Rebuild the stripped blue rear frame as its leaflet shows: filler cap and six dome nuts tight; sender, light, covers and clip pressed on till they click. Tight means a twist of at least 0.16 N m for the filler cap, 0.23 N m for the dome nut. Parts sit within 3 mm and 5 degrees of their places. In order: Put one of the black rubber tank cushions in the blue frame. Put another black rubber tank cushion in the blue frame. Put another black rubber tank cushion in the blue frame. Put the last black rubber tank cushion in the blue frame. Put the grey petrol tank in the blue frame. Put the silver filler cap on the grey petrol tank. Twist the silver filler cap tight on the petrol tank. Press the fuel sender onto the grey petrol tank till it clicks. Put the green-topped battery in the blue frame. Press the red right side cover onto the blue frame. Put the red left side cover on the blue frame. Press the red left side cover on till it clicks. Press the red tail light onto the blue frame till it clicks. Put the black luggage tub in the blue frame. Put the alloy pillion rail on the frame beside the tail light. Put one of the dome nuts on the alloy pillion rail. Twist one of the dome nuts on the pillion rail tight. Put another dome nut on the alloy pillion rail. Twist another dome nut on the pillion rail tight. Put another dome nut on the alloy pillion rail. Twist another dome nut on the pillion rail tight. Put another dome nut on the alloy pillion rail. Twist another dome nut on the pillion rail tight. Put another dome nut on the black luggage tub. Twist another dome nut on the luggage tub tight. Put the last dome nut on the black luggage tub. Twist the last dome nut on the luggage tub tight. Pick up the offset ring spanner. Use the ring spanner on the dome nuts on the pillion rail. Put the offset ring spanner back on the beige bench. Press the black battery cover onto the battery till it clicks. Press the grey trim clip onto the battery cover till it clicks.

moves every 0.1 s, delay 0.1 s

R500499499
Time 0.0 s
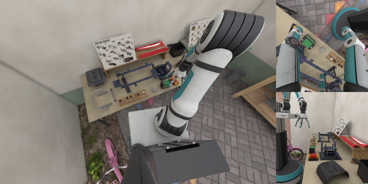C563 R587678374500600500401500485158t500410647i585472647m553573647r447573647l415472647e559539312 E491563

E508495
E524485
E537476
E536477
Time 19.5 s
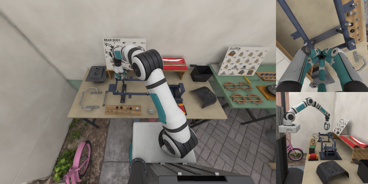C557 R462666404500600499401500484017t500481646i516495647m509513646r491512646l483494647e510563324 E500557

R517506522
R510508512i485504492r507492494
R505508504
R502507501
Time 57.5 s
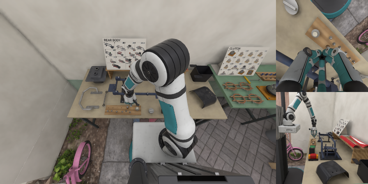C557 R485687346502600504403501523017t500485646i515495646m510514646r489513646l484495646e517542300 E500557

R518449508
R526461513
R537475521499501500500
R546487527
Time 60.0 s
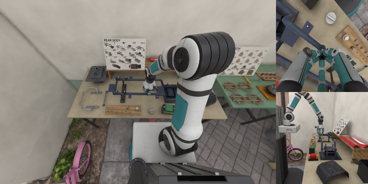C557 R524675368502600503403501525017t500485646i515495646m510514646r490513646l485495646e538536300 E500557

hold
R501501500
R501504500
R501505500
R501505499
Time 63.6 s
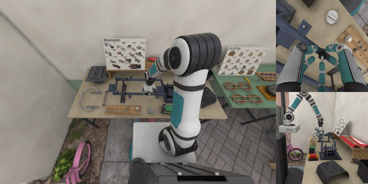C557 R524683368502600503403501525046t500469647i529490647m518525647r481525646l471491647e536540306 E500557

R501477499
R501479499
R501489499
R501497499
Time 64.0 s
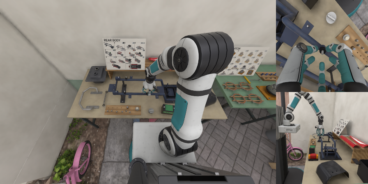C557 R524676368502600504403501525046t500469647i529490647m518525647r481525646l471491647e538537301 E500557

hold
hold
R491496504500494500500
R480493510500486500500
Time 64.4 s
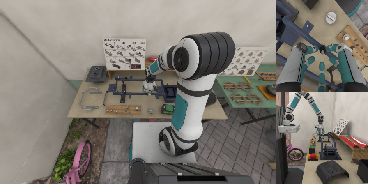C557 R523675368502600503403501525046t500469647i529490647m518525647r481525646l471491647e538537300 E500557

R469492516499479499500
R461492520499474499500
R456493523499470500500
R454493523499469500500
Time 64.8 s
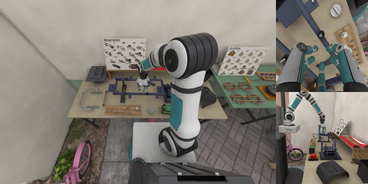C557 R509672376502600503400502492046t500469647i529490647m518525647r481525646l471491647e533539304 E500557

R455493523499469500500
R457493522500471501500
R464494518500475501500
R473495514500481500500
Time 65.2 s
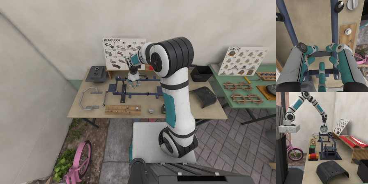C557 R488670387501600502416502446046t500469647i529490647m518525647r481525646l471491647e523546312 E500557

R485497508500489500500
hold
hold
hold
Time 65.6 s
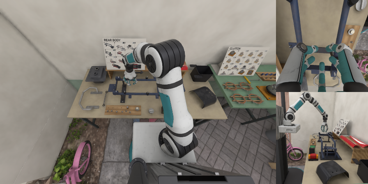C557 R484669389502600501422502438046t500469647i529490647m518525647r481525646l471491647e521548313 E500557

hold
hold
B501503500
B504510500
R500499499 B509521499
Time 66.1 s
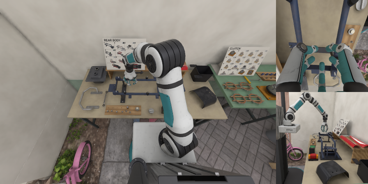C557 R484669389501600502421502438046t500469647i529490647m518525647r481525646l471491647e521548313 E500557

B514532498
B518542498
B521550498
B524556498
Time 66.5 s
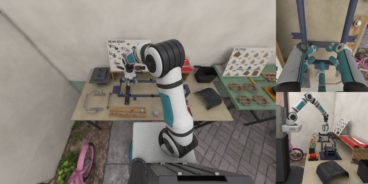C557 R484669389501600502421502438046t500469647i529490647m518525647r481525646l471491647e523548312 E500557

B526560497
B526561497
B525560497
B524557498
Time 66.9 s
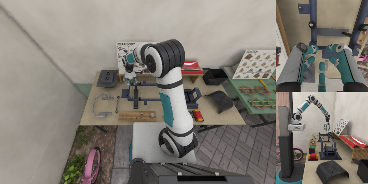C557 R484669389502600502421502438046t500469647i529490647m518525647r481525646l471491647e521548313 E500557

B522552498
B519545498
B516536498
B511526499
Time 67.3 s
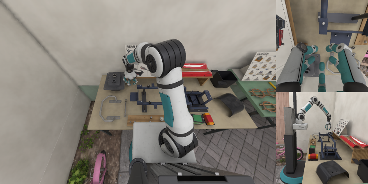C557 R485669389502600502421502438046t500469647i529490647m518525647r481525646l471491647e522548313 E500557

B506514499
hold
hold
hold
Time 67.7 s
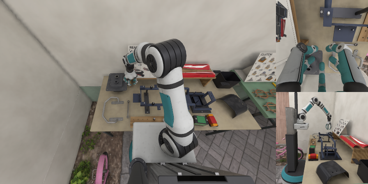C557 R485669389501600502421502438046t500469647i529490647m518525647r481525646l471491647e522548313 E500557

hold
hold
hold
hold
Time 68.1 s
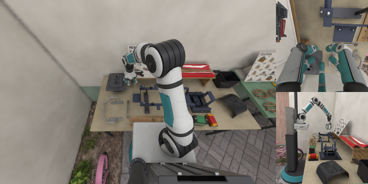C557 R484669389501600502421502438046t500469647i529490647m518525647r481525646l471491647e521548313 E500557

R489499504500492500500t500499500i501500500m501501500l498500500
R475499511500484500500t500495500i505499500m503504500r498503500l495498500
R463500516499477500500t500492500i508497500m505507500r496506500l492497500
R456500519499472500500t500490500i510497500m506508500r494509500l490497500
